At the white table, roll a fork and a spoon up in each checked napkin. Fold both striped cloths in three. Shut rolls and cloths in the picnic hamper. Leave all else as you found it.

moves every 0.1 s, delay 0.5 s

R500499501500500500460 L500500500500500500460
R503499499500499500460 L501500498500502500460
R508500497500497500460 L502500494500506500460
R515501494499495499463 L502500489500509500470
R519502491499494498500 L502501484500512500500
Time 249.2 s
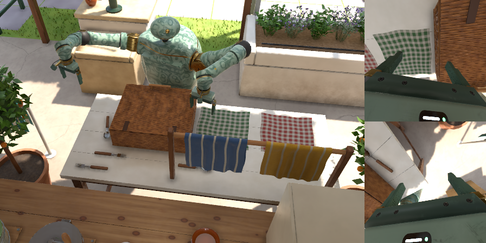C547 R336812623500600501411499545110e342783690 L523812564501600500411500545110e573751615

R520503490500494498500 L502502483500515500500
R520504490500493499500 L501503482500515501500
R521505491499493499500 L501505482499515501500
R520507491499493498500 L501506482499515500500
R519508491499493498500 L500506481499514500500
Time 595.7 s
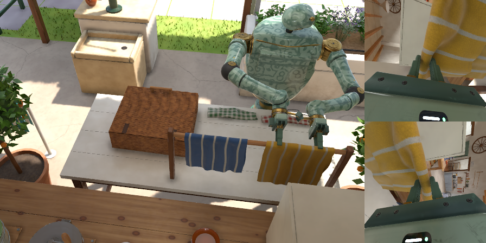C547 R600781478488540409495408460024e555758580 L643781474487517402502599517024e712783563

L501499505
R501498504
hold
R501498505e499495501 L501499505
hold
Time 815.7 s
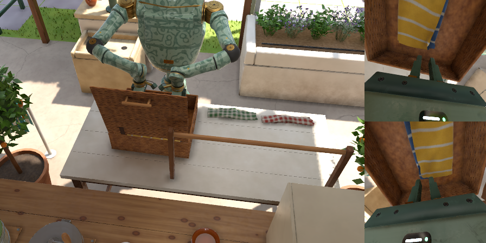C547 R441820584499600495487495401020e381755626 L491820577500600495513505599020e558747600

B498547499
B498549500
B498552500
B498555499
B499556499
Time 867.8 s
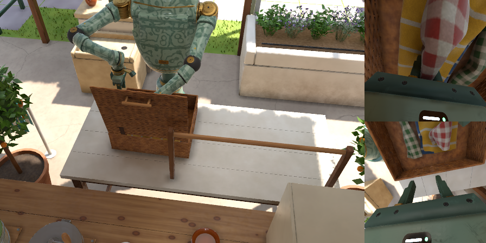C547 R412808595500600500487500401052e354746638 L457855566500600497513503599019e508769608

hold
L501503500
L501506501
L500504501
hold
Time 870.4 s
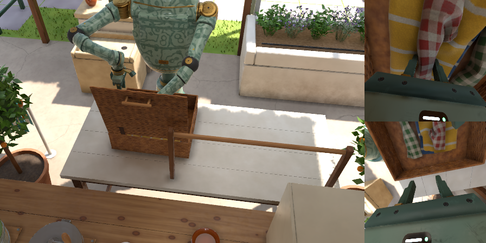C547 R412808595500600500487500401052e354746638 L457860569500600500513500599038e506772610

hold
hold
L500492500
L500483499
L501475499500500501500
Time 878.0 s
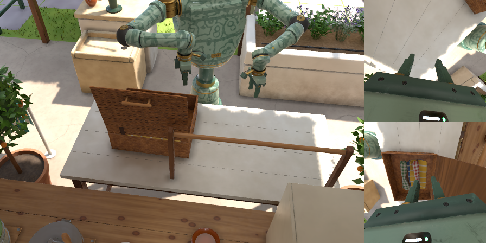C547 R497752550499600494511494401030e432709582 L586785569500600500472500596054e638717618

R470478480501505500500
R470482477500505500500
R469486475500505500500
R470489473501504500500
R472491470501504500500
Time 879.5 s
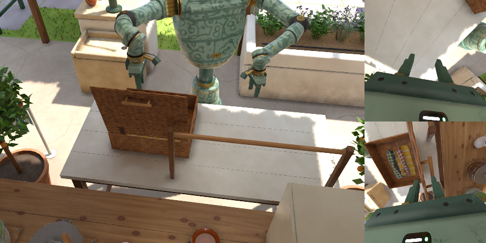C547 R451728513500600498488498401030e435692582 L586785569500600500472500596054e638717618

hold
R500501500
R500503500
R500504501
R500505501
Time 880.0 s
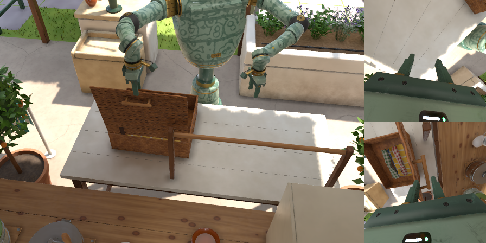C547 R449731509500600498488498401030e438694580 L586785569500600500472500596054e638717618

R500505500
R500505500
R500505501
R499505501
R499505501
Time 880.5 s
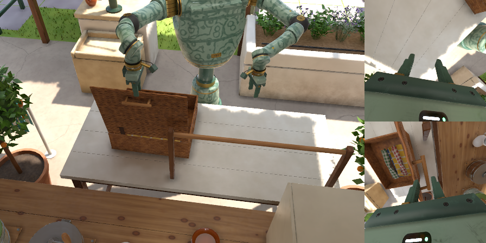C547 R449732509500600498488497401030e437694580 L586785569500600500472500596054e638717618

R500505500
R500505500
R500505500
R500505501
R500505501
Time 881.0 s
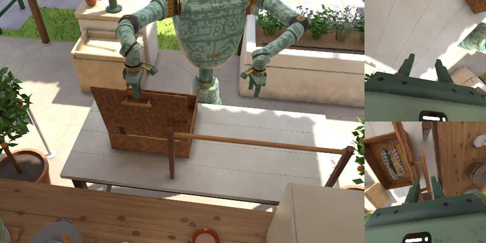C547 R449736509500600498488497401030e436696580 L586785569500600500472500596054e638717618

R500505501
R500505500
R500505500
R500505500
R499505501
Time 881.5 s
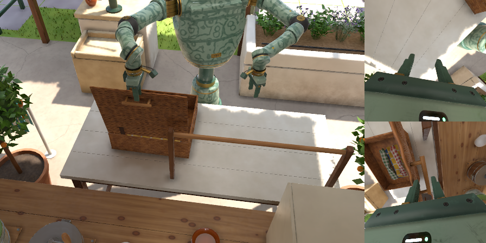C547 R449739509500600498488497401030e436698580 L586785569500600500472500596054e638717618

R499505501
R500505500
R500505500
R500505501
R500505501
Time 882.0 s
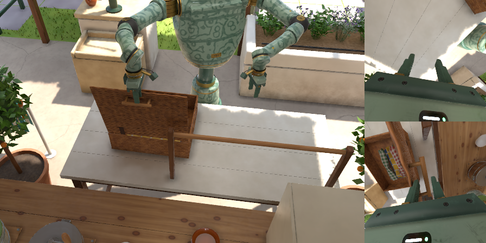C547 R449742509500600498488498401030e435699580 L586785569500600500472500596054e638717618

R499505501
R500499501
R499499500
hold
hold
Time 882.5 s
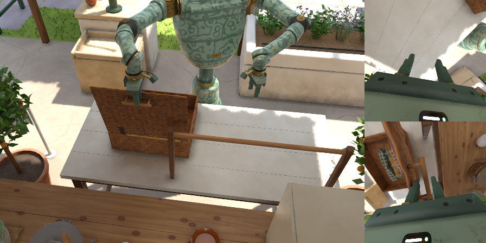C547 R449745509500600497488497401030e435701581 L586785569500600500472500596054e638717618

hold
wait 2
R499501498
R499502496499501500500
R499504497
R499506498
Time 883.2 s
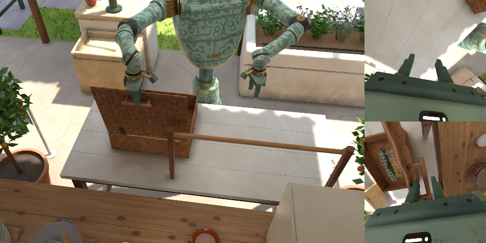C547 R449745509500600498488498401030e435701580 L586785569500600500472500596054e638717618

R500500499500500500500
hold
hold
hold
hold
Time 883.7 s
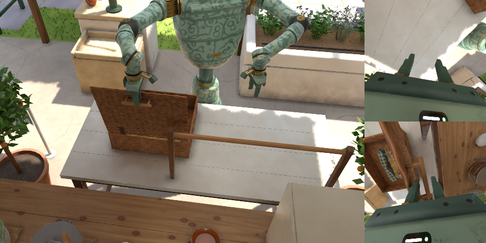C547 R448745508500600497487497401030e436701580 L586785569500600500472500596054e638717618

hold
R500499499
R500499498
R500499498
R500500498500499499500
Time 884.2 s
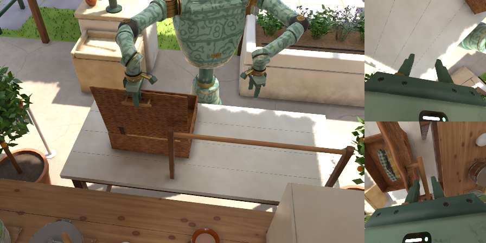C547 R448745508500600497487497401030e436701580 L586785569500600500472500596054e638717618

R499501498
R499503499
R500504500
R500504501
R500504501
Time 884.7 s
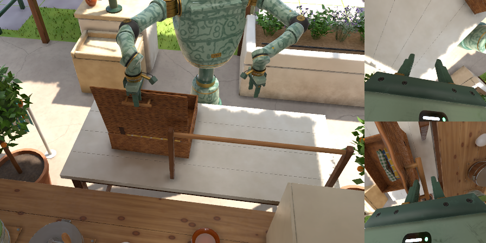C547 R448745507500600497488497401030e437701579 L586785569500600500472500596054e638717618

R500504502
R500504503
R500504504
R500503503
R500503502
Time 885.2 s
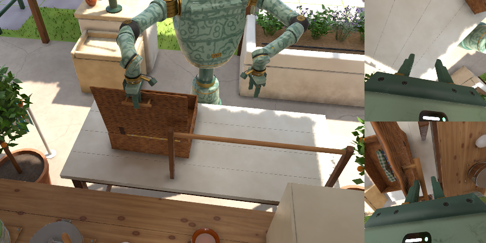C547 R448747506501600497488497401030e437702579 L586785569500600500472500596054e638717618

R500504502
R500505501
R499505500
R499504500
R500504501
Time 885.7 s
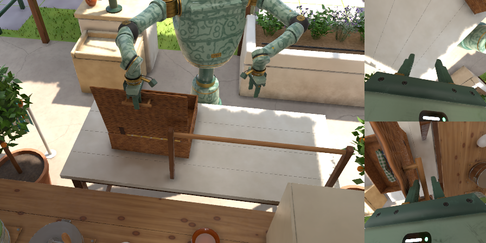C547 R448749507501600497488497401030e435703580 L586785569500600500472500596054e638717618

R500504501
R500504501
R500504501
R500504501
hold
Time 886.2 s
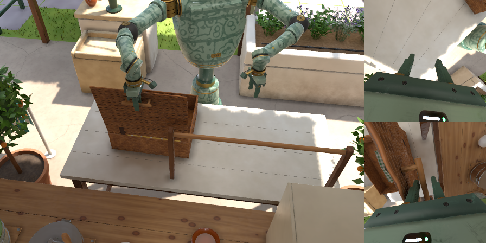C547 R448752507501600497488497401030e435705580 L586785569500600500472500596054e638717618

R500501500
hold
hold
R500499501500500500497
hold
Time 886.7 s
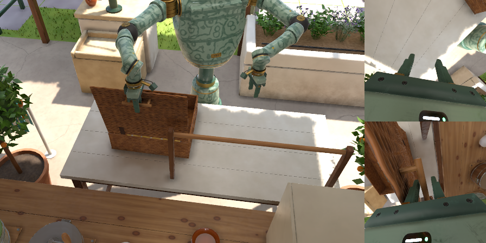C547 R448754508501600497488497401030e434706580 L586785569500600500472500596054e638717618

R500500502500500501497
R500500502
R500500502500500500497
R500500502500501500500
R500500502500501500497
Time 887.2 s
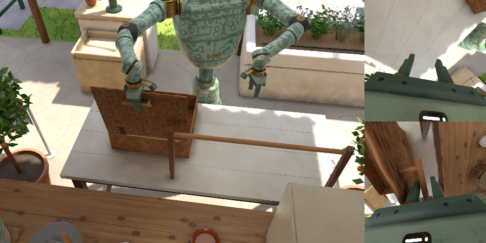C547 R448755508501600497489497401027e435706580 L586785569500600500472500596054e638717618

hold
R500499501500500500497
hold
R500499500500500500497
hold
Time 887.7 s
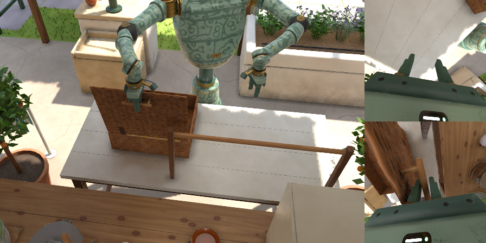C547 R448755508500600497488497401018e434706581 L586785569500600500472500596054e638717618

hold
hold
R500499501
hold
hold
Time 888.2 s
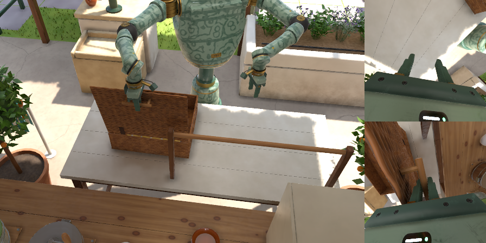C547 R448755508500600497487497401014e434706581 L586785569500600500472500596054e638717618

hold
hold
R501499502
hold
R501499501500499500500
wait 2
R501497507
R502496514
R502495521501500501500
R503494526
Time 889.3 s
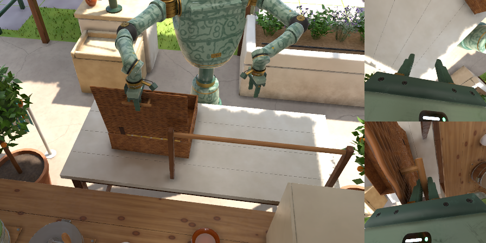C547 R448755509500600497488497401014e433706581 L586785569500600500472500596054e638717618

R503495527502500500500
R503496527
R503496528
R503497528502500500500
R503498527
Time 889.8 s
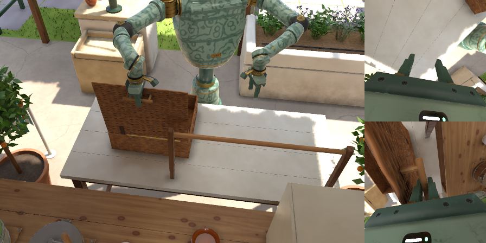C547 R449753515499600498487498401014e429706584 L586785569500600500472500596054e638717618

R503499527502499500500
R503500528
R503501528502500500500
R502502527
R502503526502500500500
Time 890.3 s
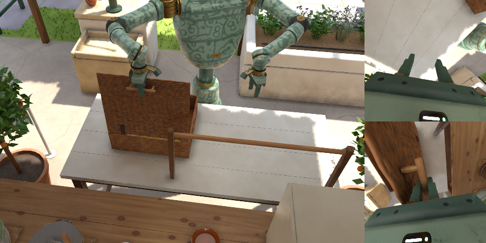C547 R451752529500600500487499401014e419706593 L586785569500600500472500596054e638717618

R503504527
R503505527502499500500
R503506527503499499500
R503507526504500499500
R503507526505500500500
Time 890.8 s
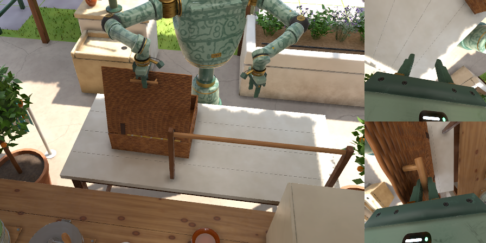C547 R454752544500600501487501401014e412707601 L586785569500600500472500596054e638717618

R502508526505499500500
R503509526505499499500
R503510526505500499500
R503510524505500499500
R502510522505500500500
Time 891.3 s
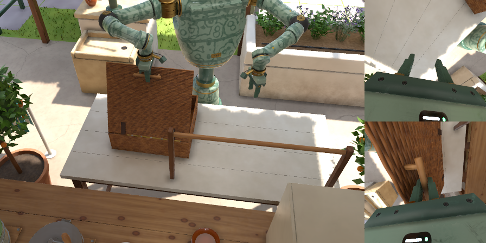C547 R455755557501600505487505401014e407708609 L586785569500600500472500596054e638717618

R501507516504499500500
R501505510503499500500
R500502505
hold
hold
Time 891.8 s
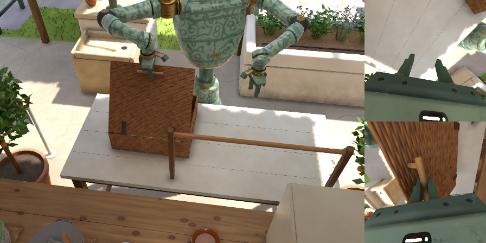C547 R458761572502599514487514402014e405708614 L586785569500600500472500596054e638717618

R500503505501500500496
R501506511503500500500
R502510516504500499500
R503513520505500499500
R503515521505499500500
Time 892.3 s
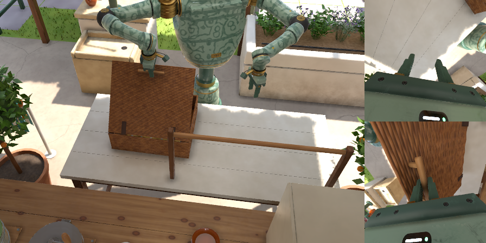C547 R458763575502598518488518402014e404708616 L586785569500600500472500596054e638717618

R503515521505499500500
R503515520505499499500
R503515520505499499500
R503515519505499500500
R503516519505499500500
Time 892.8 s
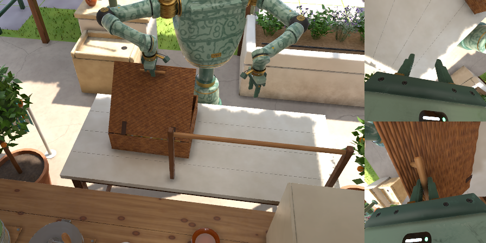C547 R459768583504597523487523404014e403708618 L586785569500600500472500596054e638717618

R503517518505499499500
R503517517505499499500
R503517516505499499500
R503517516504499500500
R503518515503499500500
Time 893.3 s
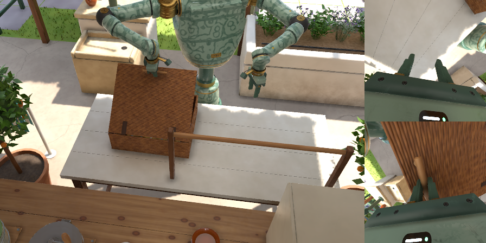C547 R461777594504595532487532406014e402709620 L586785569500600500472500596054e638717618

R503519515503500500500
R503519514
R503519513
R503519512
R503520512
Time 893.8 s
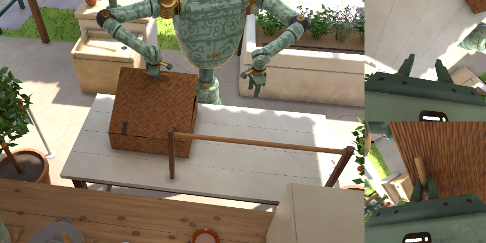C547 R462786602505592538487539409014e403710619 L586785569500600500472500596054e638717618

R503520511
R503520511
R503521510
R503521510
R503520508500499499500
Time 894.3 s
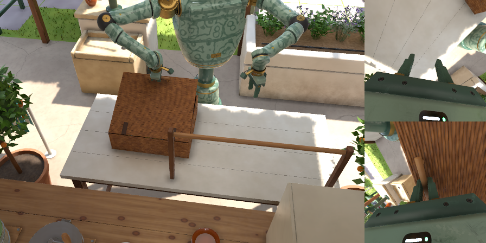C547 R463798609505591540487541410014e404713617 L586785569500600500472500596054e638717618

R502519507e505507492
R502514506
R501509504
R501504503
hold
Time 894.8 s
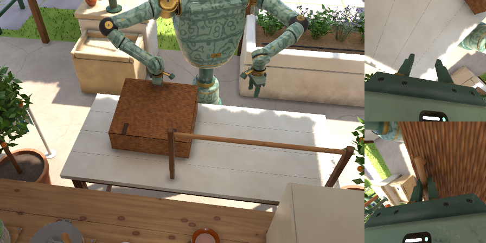C547 R464811615505591540487541410013e406718614 L586785569500600500472500596054e638717618

hold
hold
R501499502
R501500502
R501501503
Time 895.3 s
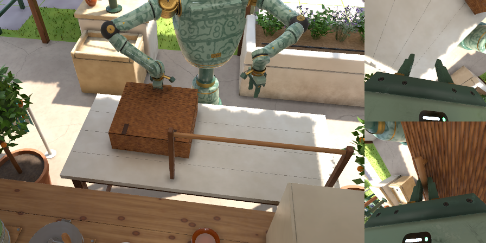C547 R464818616506591540488540409013e407721612 L586785569500600500472500596054e638717618

R501503503
R502504503
R502504503
R502504503501499500500
R502504503
R502503503
R502503503
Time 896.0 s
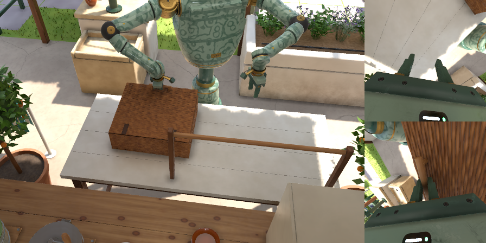C547 R464819617506591540488540409014e408722611 L586785569500600500472500596054e638717618

R501504503
R502504503
R502504503
R501504503
R501504503
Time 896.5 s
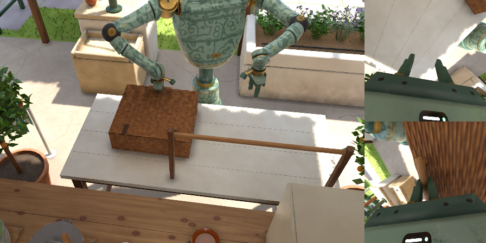C547 R464822617505591540488541410014e409724610 L586785569500600500472500596054e638717618

R501504503
R501504503
R500499501500500500500
R501499502
hold
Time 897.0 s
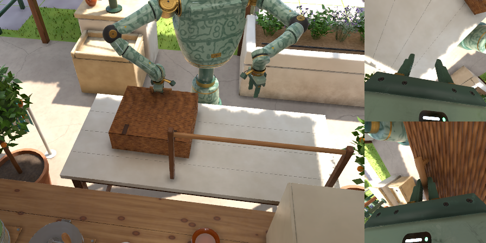C547 R464825618505591540488541409014e410725609 L586785569500600500472500596054e638717618

hold
hold
hold
hold
R501499502501499500500
